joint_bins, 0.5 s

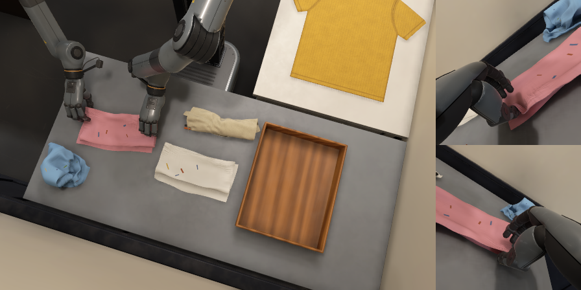R joints 26 58 -80 79 -69 -26 155, 526 -216 27, 33 21 -92, 93 10 35, 30, tips 17 24 124, 26 71 125, 6 70 125, -15 70 121. L joints 76 8 -126 79 -163 72 -37, 507 16 26, 37 1 -93, -93 -10 -36, 28, tips 17 -26 123, 26 -71 124, 6 -70 124, -14 -68 121. Torso joints 818. Base. Camera 721 349 1165, -19 -6 -98, -30 95 0

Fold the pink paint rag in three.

130 131 122 132 135 125 123 80 128 128 128 128 128 128 128 127 128 128 128 128 129 129 128 131 129 128 129 93 128 129 128 128 128 128 128 128 128 128 128 128 128 128 128 128
